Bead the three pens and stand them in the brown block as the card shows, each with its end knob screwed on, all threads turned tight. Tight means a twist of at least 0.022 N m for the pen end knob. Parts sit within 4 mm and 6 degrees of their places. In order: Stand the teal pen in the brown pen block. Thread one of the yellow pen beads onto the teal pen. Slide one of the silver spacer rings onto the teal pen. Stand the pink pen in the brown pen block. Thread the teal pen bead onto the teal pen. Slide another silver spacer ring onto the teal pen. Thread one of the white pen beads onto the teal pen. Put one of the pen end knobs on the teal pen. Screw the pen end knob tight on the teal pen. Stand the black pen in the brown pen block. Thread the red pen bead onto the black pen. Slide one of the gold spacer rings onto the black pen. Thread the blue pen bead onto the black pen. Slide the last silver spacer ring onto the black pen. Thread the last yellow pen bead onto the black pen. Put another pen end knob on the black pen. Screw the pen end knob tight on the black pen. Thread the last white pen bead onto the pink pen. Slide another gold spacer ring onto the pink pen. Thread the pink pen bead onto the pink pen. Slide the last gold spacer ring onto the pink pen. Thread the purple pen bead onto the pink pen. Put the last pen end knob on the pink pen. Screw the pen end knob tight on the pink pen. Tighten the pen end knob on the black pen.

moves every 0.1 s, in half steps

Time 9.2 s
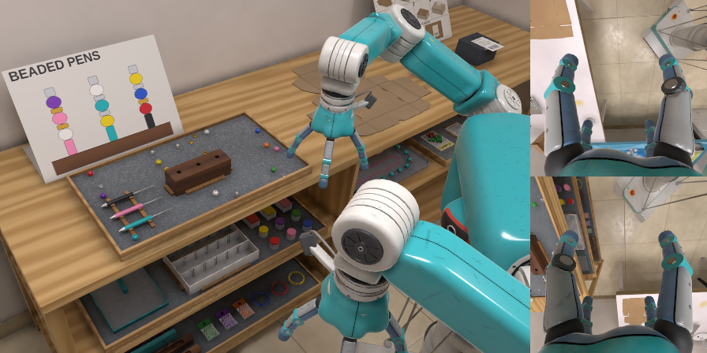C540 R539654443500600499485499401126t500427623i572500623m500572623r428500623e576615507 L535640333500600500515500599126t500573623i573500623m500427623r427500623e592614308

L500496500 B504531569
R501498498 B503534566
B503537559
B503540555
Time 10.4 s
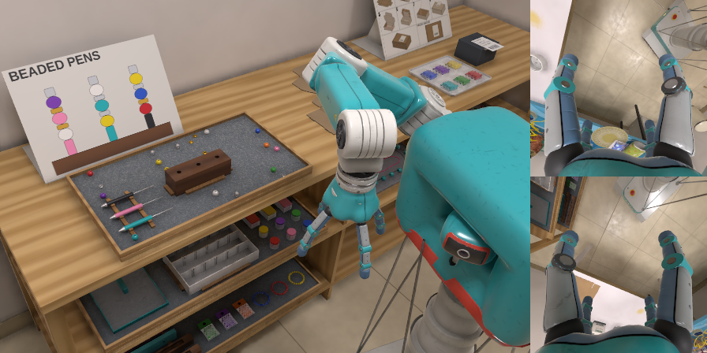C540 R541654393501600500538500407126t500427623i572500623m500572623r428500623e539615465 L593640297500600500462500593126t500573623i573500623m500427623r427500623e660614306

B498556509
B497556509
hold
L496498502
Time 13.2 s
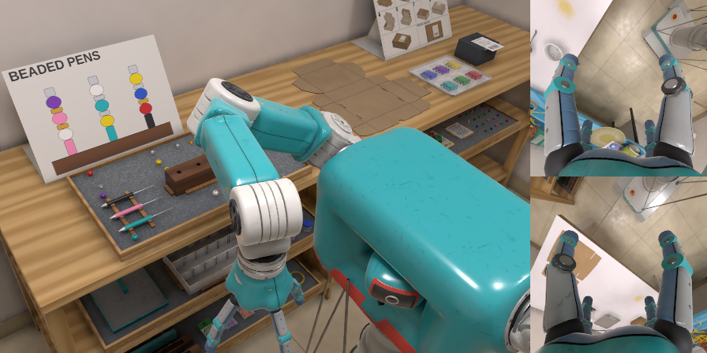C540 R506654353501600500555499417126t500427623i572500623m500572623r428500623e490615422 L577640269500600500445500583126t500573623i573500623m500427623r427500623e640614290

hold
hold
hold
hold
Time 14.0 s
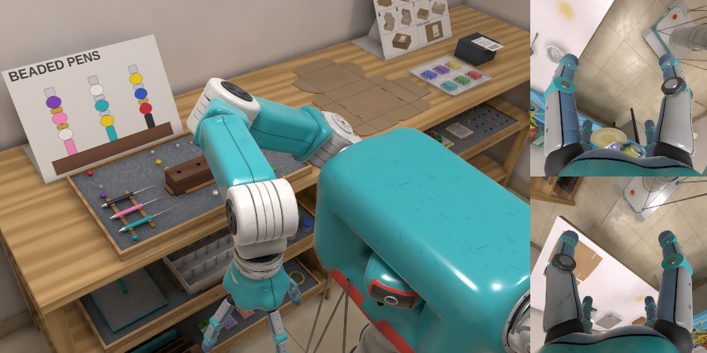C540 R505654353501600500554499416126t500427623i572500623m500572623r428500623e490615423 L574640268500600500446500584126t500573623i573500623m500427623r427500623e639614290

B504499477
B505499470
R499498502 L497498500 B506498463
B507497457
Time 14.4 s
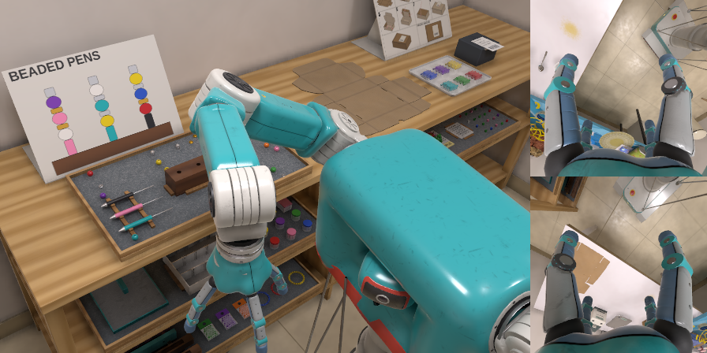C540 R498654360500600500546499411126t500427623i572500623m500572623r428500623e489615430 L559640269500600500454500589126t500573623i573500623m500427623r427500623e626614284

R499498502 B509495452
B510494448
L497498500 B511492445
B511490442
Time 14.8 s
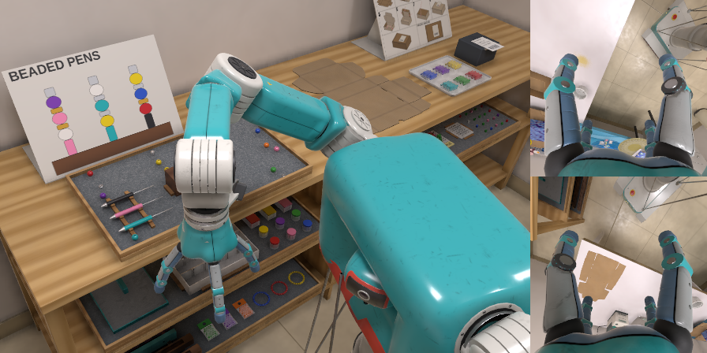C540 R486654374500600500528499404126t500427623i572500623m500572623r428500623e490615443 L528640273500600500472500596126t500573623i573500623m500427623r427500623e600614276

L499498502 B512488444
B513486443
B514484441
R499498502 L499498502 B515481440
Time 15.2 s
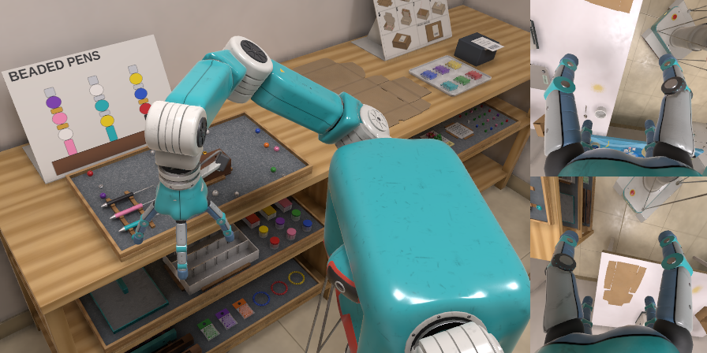C540 R475654394500600499506499400126t500427623i572500623m500572623r428500623e495615460 L493640286500600500494500600126t500573623i573500623m500427623r427500623e564613273

B517479439
B517477440
B517475439
B518473439
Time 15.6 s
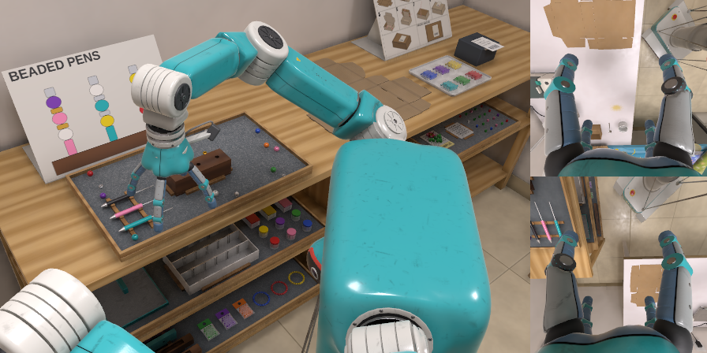C540 R467654417500600499481499402126t500427623i572500623m500572623r428500623e503615477 L458640308500600500519500598126t500573623i573500623m500427623r427500623e524613278

B518470438
R500498503 B517468439
B516466440
B515463443
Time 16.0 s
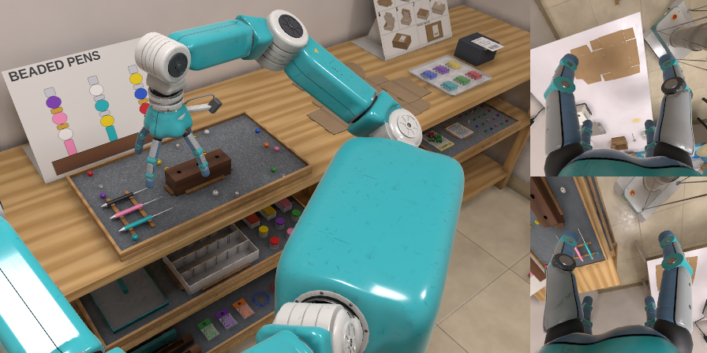C540 R464654443500600499458499409126t500427623i572500623m500572623r428500623e513615492 L429640339500600500542500591126t500573623i573500623m500427623r427500623e485613294

L502496501 B514461446
B513459448
B513456452
B512454456
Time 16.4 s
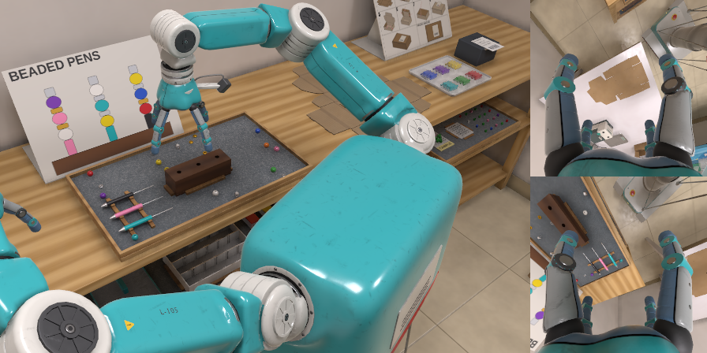C540 R466654462500600499441499419126t500427623i572500623m500572623r428500623e525615502 L411640367500600500558500581126t500573623i573500623m500427623r427500623e454613315

B510452460
L504498498 B509450465
B508448472
B507446477
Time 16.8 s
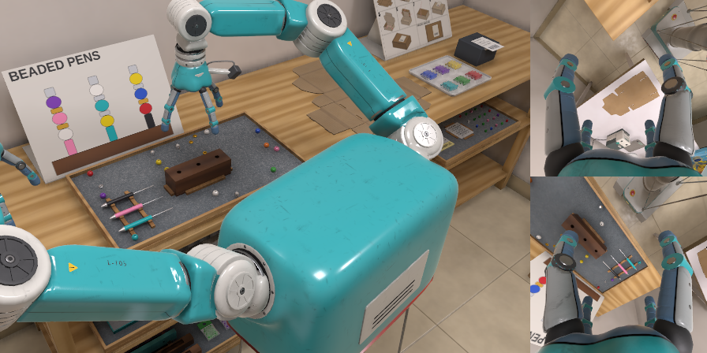C540 R470654479500600499428499430126t500427623i572500623m500572623r428500623e535615509 L400640395500600500571500570126t500573623i573500623m500427623r427500623e433614336

B505444483
B503443489
B501441496
B500440503
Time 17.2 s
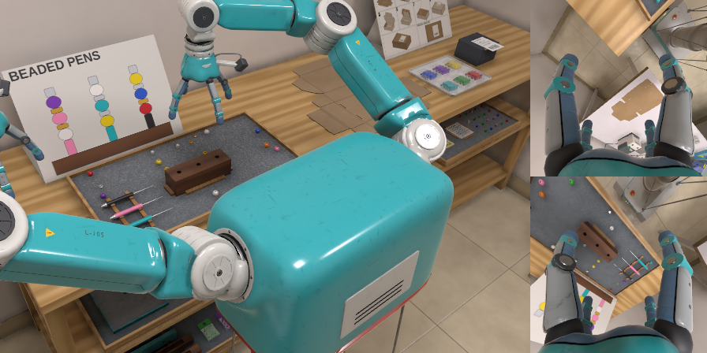C540 R473654490500600499421499438126t500427623i572500623m500572623r428500623e541615512 L395640413500600500578500562126t500573623i573500623m500427623r427500623e422614351

L502496494 B499439509
R501496496
hold
hold
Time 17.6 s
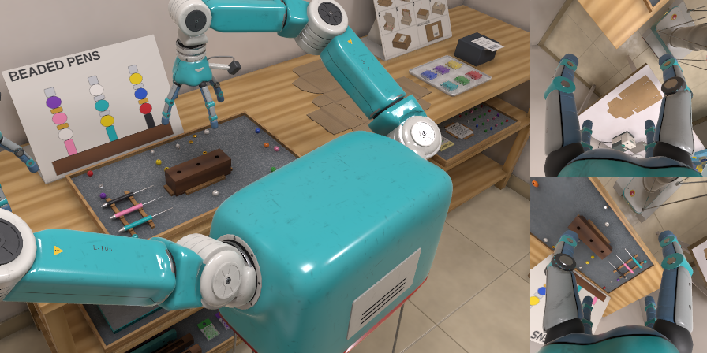C540 R470653485500600500425500434126t500427623i572500623m500572623r428500623e536615512 L397640403500600500575500566126t500573623i573500623m500427623r427500623e427614344

L501498506
hold
hold
hold
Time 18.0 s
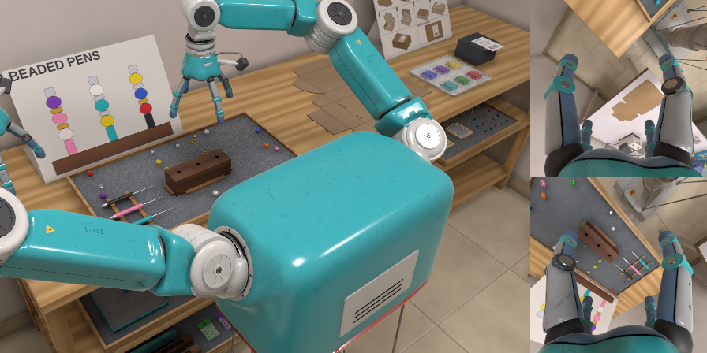C540 R473654491500600499421499438126t500427623i572500623m500572623r428500623e542615512 L395640414500600500579500562126t500573623i573500623m500427623r427500623e422614352

hold
hold
hold
B501500500
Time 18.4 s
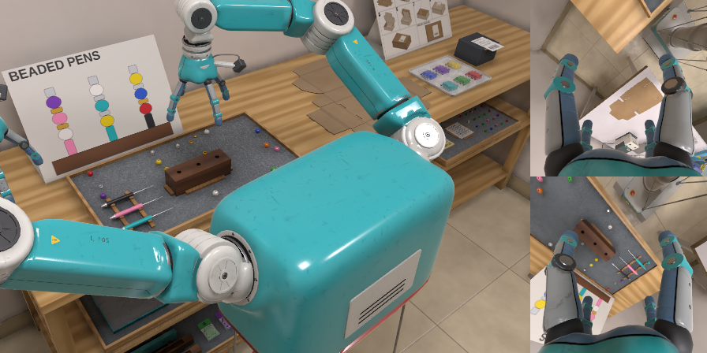C540 R472654489500600499423499436126t500427623i572500623m500572623r428500623e539615512 L396640410500600500577500564126t500573623i573500623m500427623r427500623e425614348

B508499508
B517500501
B521501495
B517502510
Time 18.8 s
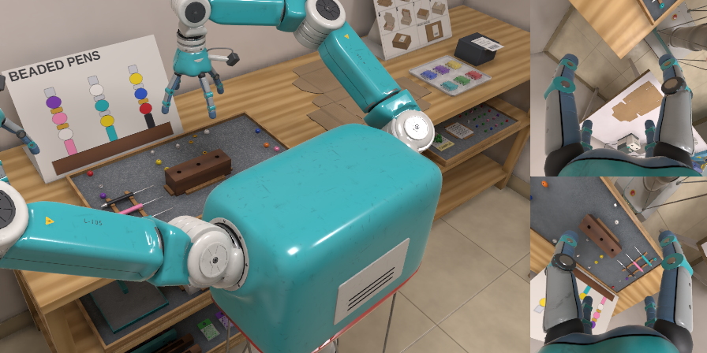C540 R468654495500600499423499436126t500427623i572500623m500572623r428500623e536615518 L392640416500600499577500564126t500573623i573500623m500427623r427500623e421614354

R500494487
hold
hold
hold
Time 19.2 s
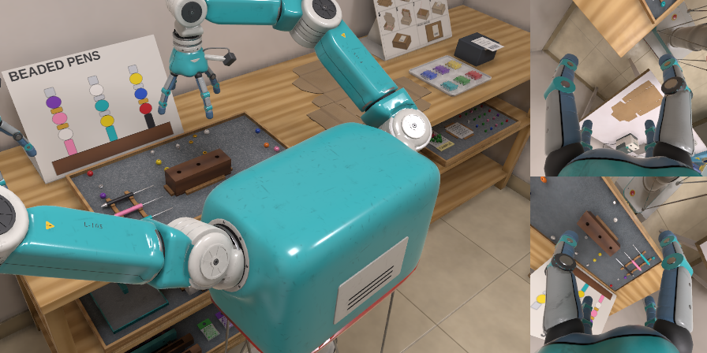C540 R466653494500600499424499435126t500427623i572500623m500572623r428500623e533615519 L392640414500600500576500565126t500573623i573500623m500427623r427500623e421614354

hold
hold
hold
hold
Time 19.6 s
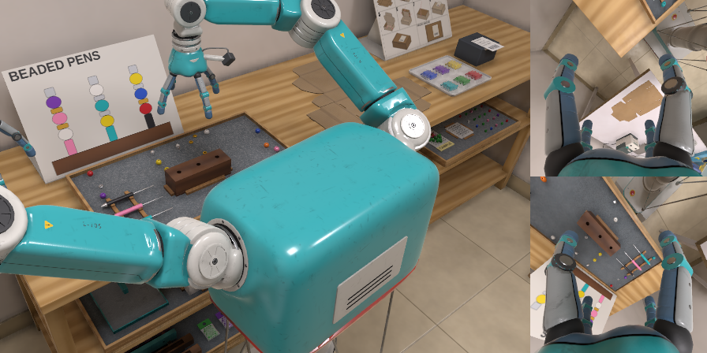C540 R466653494500600499424499435126t500427623i572500623m500572623r428500623e533615519 L391640414500600500576500565126t500573623i573500623m500427623r427500623e421614354

hold
hold
R509500502493506502500t500507500i494500500m500494500r506500500 L509504504500502500500t500493500i493500500m500507500r507500500 B500500500
R517502508486512505500t500512500i488500500m500488500r512500500 L515514514500506500500t500488500i488500500m500512500r512500500
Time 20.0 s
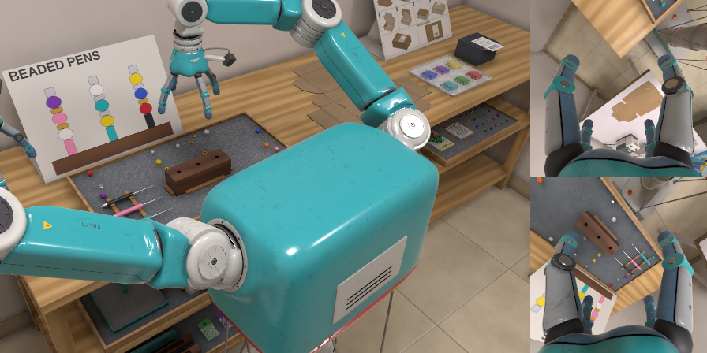C540 R467654494499600496422496437125t500431624i569500624m500569624r431500624e534615520 L392641415500600500576500564125t500569624i569500624m500431624r431500624e421614354

R524504515480518507500t500511500 L524526525500512500500t500488500i488500500m500512500r512500500e489514504
R528506516474522511500t500509499i490500499m500490499r510500499 L530536530500514500500t500491500i489500500m500511500r511500500e484520505
R530508517472522511500t500506500i490500500m500489500r510500500 L530546533500514500500t500494500i489500500m500511500r511500500e482520507
R531508516473522510500t500506500i489500500m500489500r511500500 L533548535500516500500t500495500i489500500m500511500r511500500
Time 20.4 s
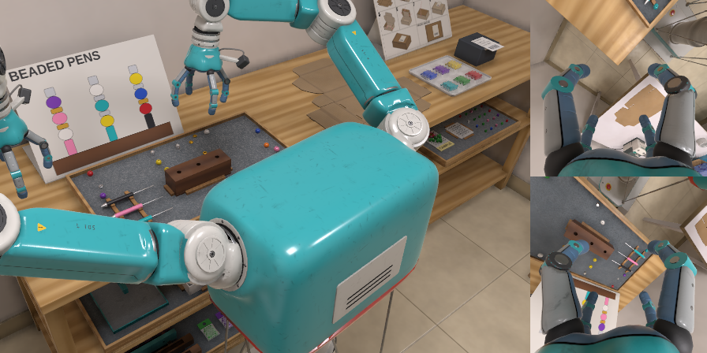C540 R472656498489597478414479453099t500443623i556500623m500555623r444500623e544619532 L398650422500600499583501556099t500557624i555500624m500445624r445500624e418617355

R530508517473524510500t500505500i488500500m500488500r512500500 L533548535501518498500t500495500i489500500m500511500r511500500
R531506516472524511500t500506500i489500500m500489500r511500500 L535546534501518498500t500494500i489500500m500511500r511500500
R531506516472522511500t500507500i489500500m500489500r511500500 L535548534501516498500t500493500i489500500m500511500r511500500
R531508516473522510500t500508500i488500500m500488500r512500500 L533550535502516501500t500492500i488500500m500512500r512500500
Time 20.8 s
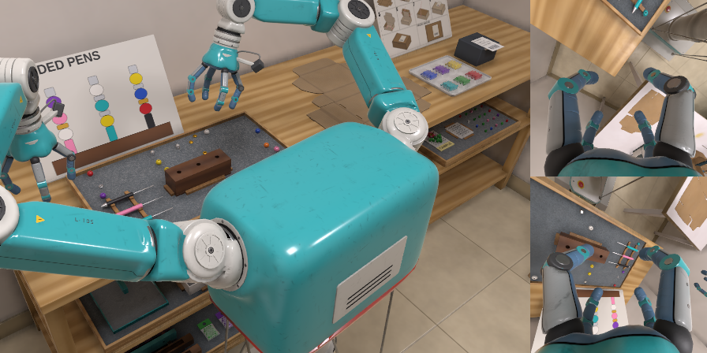C540 R478657501476589462410464474080t500450623i543500623m500543623r457500623e557625542 L406661430500600500589500545079t500550624i543500624m500457624r457500624e416617359

R530508517471524508500t500508500i488500500m500488500r512500500 L533550535502518501500t500491500i488500500m500512500r512500500
R529508514473522510500t500509500i488500500m500488500r512500500 L533548535501518498500t500491500i488500500m500512500r512500500
R523506512478518509500t500510500i488500500m500488500r512500500 L533548535501516498500t500490500i487500500m500513500r513500500
R518504509484512505500t500512500i488500500m500488500r512500500e542514511 L533550533500516500500t500488500i487500500m500513500r513500500e495490536
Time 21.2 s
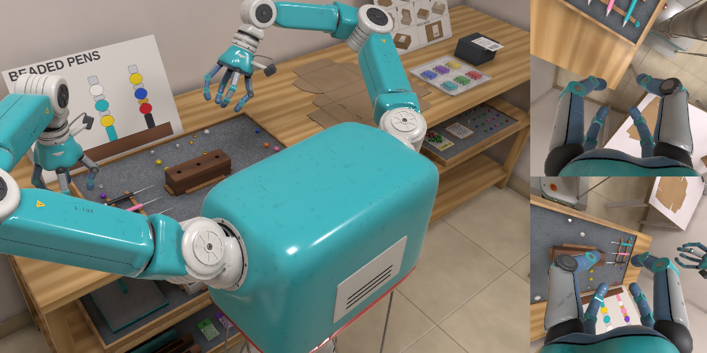C540 R484659504463579451410456496055t500461623i530500624m500529624r470500624e571632548 L413673438500600500595500532055t500539624i529500624m500471624r471500624e414616365

R512500504490508503500t500512500i494500500m500494500r506500500 L531550531500518500500t500487500i488500500m500512500r512500500e495488539
R506498502496504502500t500512500i494500500m500494500r506500500 L532548534501518498500t500487499i493500499m500506499r506500499
R503498500497502500500t500505500i497500499m500497499r503500499 L532548534501516498500t500487499i495500499m500505499r505500499
Rt500509497i483500494m500484494r517500494 L532550534502516501500t500495498i492500497m500508497r508500497
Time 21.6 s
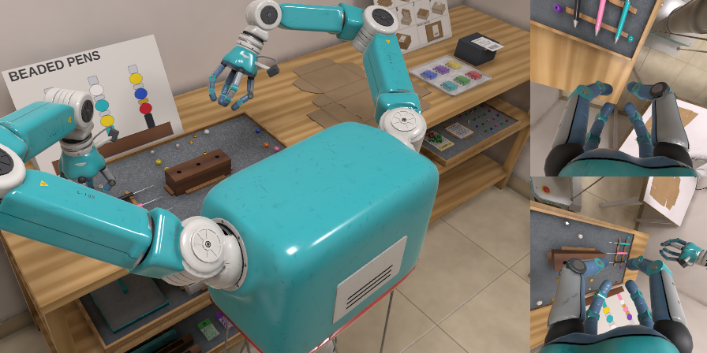C540 R485659505461577449411455500037t500473623i523500623m500523623r477500623e575632549 L419685446500600499598500520030t500523623i520500623m500480623r480500623e413614375

Rt500504500i499500500m500499500r501500500 L533550535502516501500t500487494i477500489m500523489r523500489
Rt500509497i490500496m500489496r510500496 L533548533501516498500t500497500i499500500m500501500r501500500
Rt500517492i480500488m500480488r520500488 L533548533501518498500t500488496i487500493m500513493r513500493e498502559
Rt500501500i501500500m500501500r499500500 L532550534500518500500t500504504i511500505m500489505r489500505
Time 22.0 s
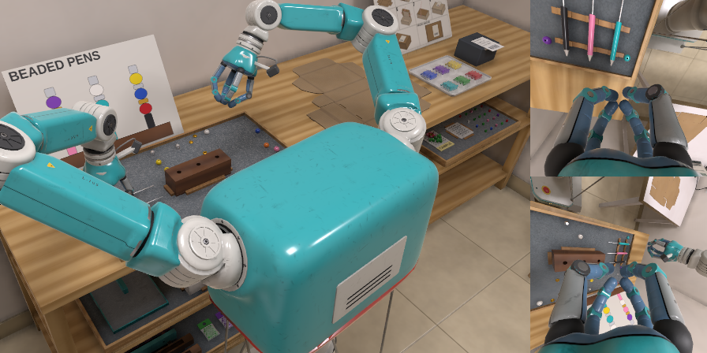C540 R485660505461577449411455500008t500486618i508500617m500507617r492500617e575632549 L426696454500600500600500507010t500514620i508500619m500491619r492500618e412615387

Rt500495503i510500504m500511504r490500504 L532550534500516500500t500502503
L530550533503516500500t500505503
R501498498 L530548530503516500500m500495502
L528546529500516500500
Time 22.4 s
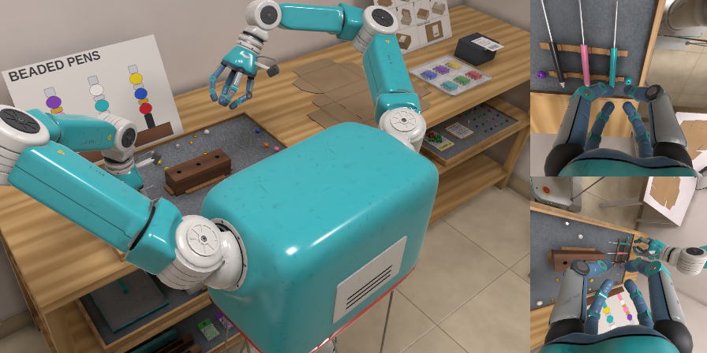C540 R485660505461577449411455500030t500478623i521500623m500521623r479500623e575632549 L433708461500600500600500494024t500519623i518500623m500482623r482500623e412618401

L523536522500512500500
L516526515502508501500
L510516510503506500500
L506510505
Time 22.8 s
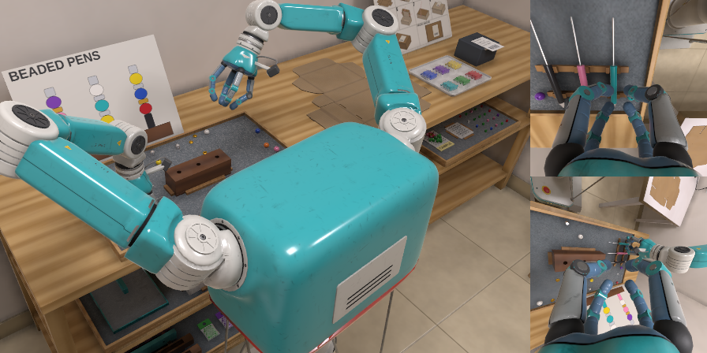C540 R485660505461577449411455500031t500477623i522500623m500522623r478500623e575632549 L436713465500600500599500488024t500519623i518500623m500482623r482500623e412621408

L503506502500502500500
L503502500
hold
hold
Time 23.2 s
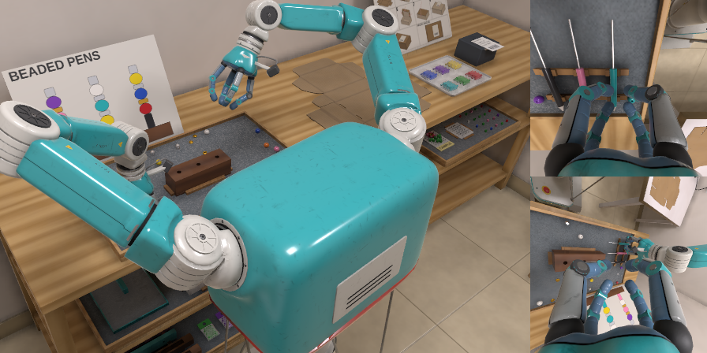C540 R485660505461577449411455500031t500477623i522500623m500522623r478500623e575632549 L436714465500600500599500488024t500519623i518500623m500482623r482500623e412622409

hold
hold
hold
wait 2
R502496497 L501496498
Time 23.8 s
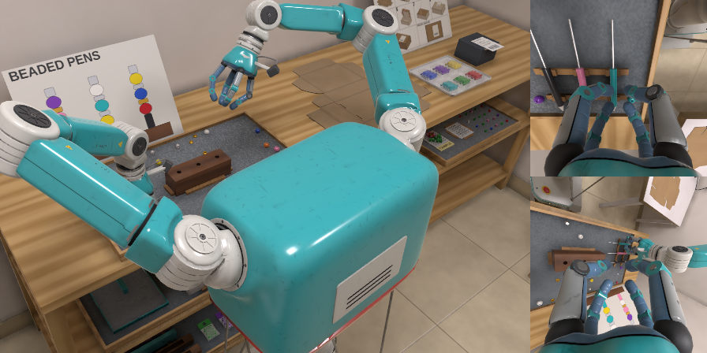C540 R485660505461577449411455500031t500477623i522500623m500522623r478500623e575632549 L436714465500600500599500488024t500519623i518500623m500482623r482500623e412622409

R502494497 L501494498
hold
hold
L501498498
L500500500
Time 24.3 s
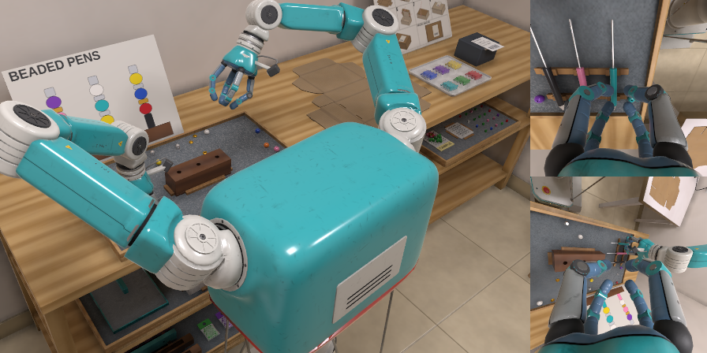C540 R485659505461577449411455500031t500477623i522500623m500522623r478500623e575632549 L436714465500600500599500488024t500519623i518500623m500482623r482500623e412621409

L498510506500502500500e502502511
L497520510
L497524508
L498526503
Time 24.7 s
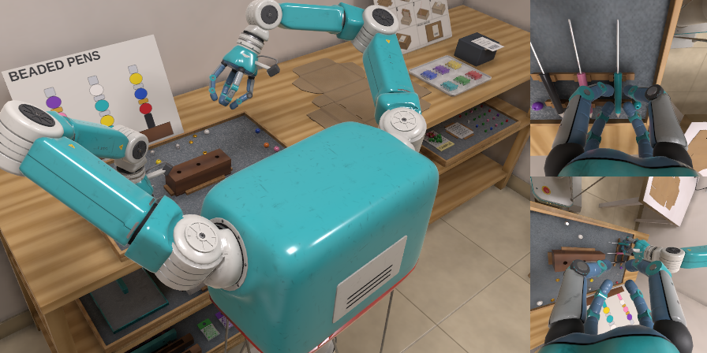C540 R485659505461577449411455500031t500477623i522500623m500522623r478500623e575632549 L436718467500600500599500487024t500519623i518500623m500482623r482500623e412623412

L500520500
L501512498
hold
L501500498
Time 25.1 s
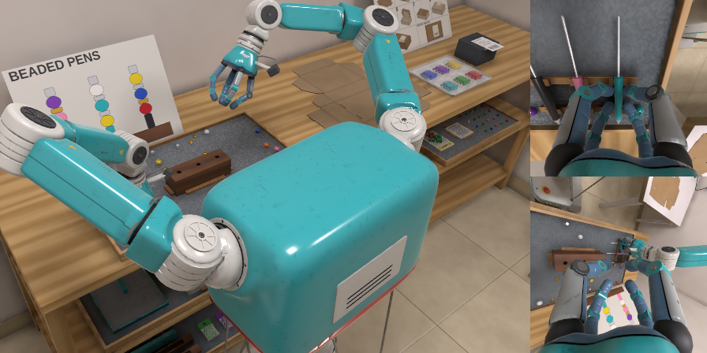C540 R485659505461577449411455500031t500477623i522500623m500522623r478500623e575632549 L435722467500600500599500487024t500519623i518500623m500482623r482500623e412625414

hold
hold
R487502490 Lt500496500i496500500m500504500r504500500
R473508482 Lt500495500i495500500m500505500r505500500
R462512474502500501500
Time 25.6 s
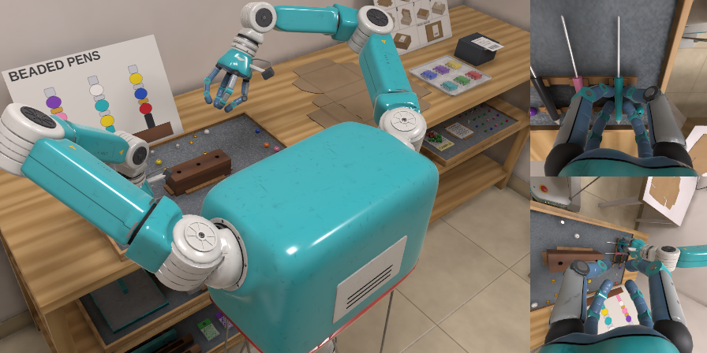C540 R481661502461577449411455500031t500477623i522500623m500522623r478500623e572632549 L435722467500600500599500487018t500516623i516500623m500484623r484500623e412625414

R459512471 Li499500500m500501500r505500500
R468508479 Lt500498499i496500498m500504498r504500498
R481504486 Lt500494497i490500495m500510495r509500495
R490500493 Lt500493496i489500494m500511494r510500494
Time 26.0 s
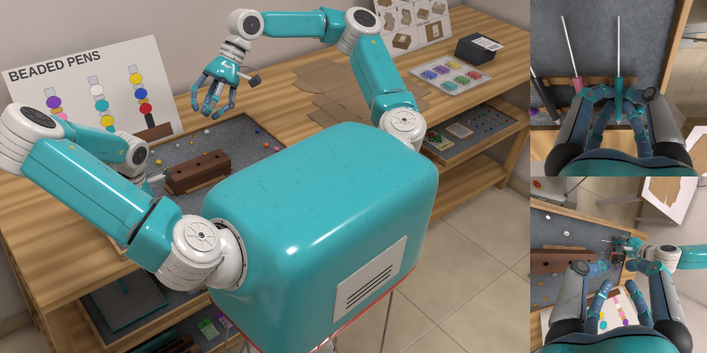C540 R474663498461577449411455500031t500477623i522500623m500522623r478500623e564633548 L435722467500600500599500487016t500514623i515500623m500485623r486500623e412625414

L501496498i490500495m500510495r509500495
L501484498
L503470500501500498500
L509460504508498493500
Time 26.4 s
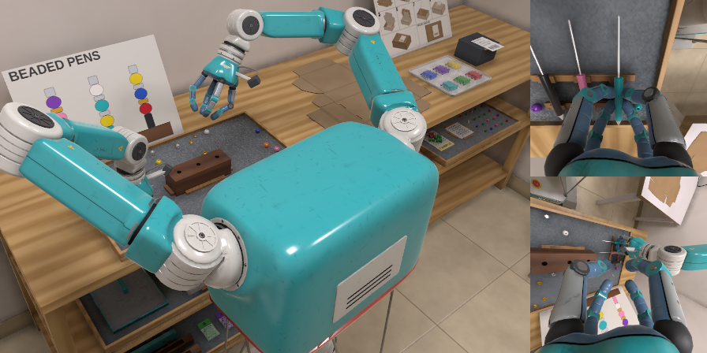C540 R474663498461577449411455500031t500477623i522500623m500522623r478500623e564633547 L436718467501600501599499487015t500514622i514500622m500486622r486500622e412624412

L517454510514494485500
L525450516519492482500
L528450519521490478500e493492460
L531452519522490477500e493496460
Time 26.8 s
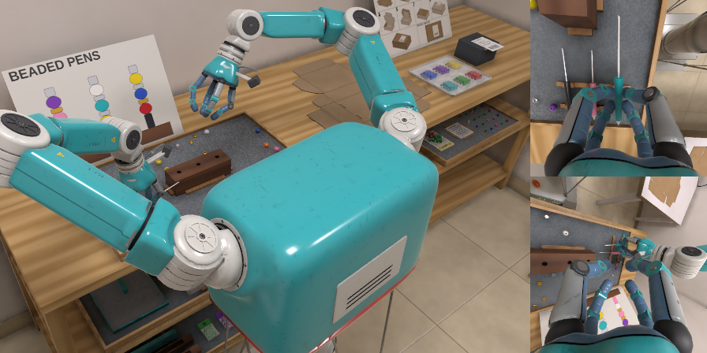C540 R474663498461577449411455500031t500477623i522500623m500522623r478500623e564633547 L442708471515598516599486492015t500514622i514500622m500486622r486500622e410622404

L531454519524490475500e492502461
L531454519524490475500
L531452519524490478500
L531454519524490478500
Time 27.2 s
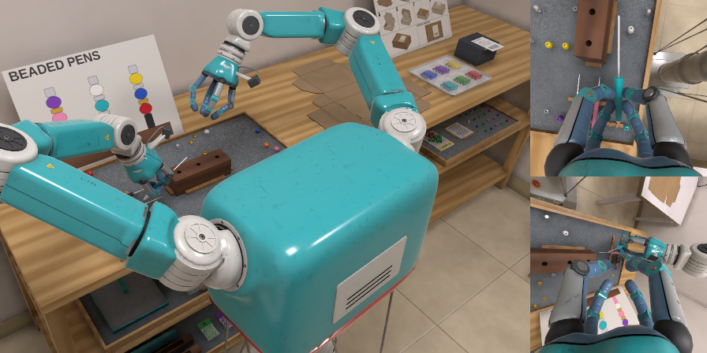C540 R474663498461577449411455500031t500477623i522500623m500522623r478500623e564633547 L448699475528590532596472495015t500514622i514500622m500486622r486500622e408623396

L531454519522490477500
L530454520522490477500
L533456520524492475500
L531460519522492477500
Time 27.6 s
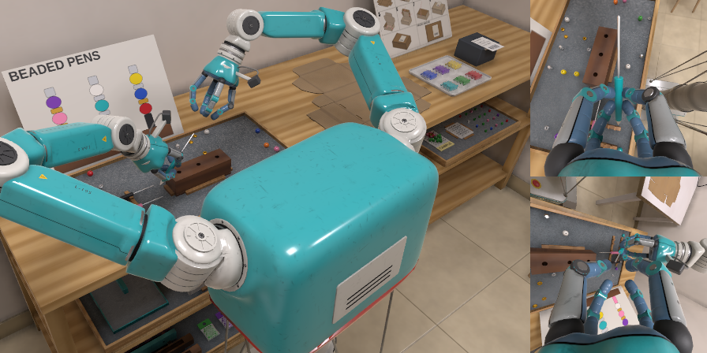C540 R474663498461577449411454500031t500477623i522500623m500522623r478500623e564633547 L455689480541577549590456495015t500514622i514500622m500486622r486500622e407625391

R499502494 L528464516520492480500
R487524480e485500496 L523474512515494486500
R475546466 L517486508510496490500
R475542466 L509494504
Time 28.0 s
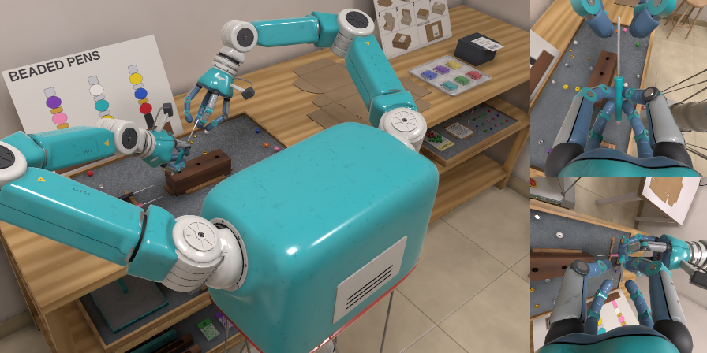C540 R470670494461577449411455500031t500477623i522500623m500522623r478500623e560634547 L460684483547565560584446493015t500514622i514500622m500486622r486500622e406625390

R482532477 L504500501502498497500
R491518486
R496508489
hold
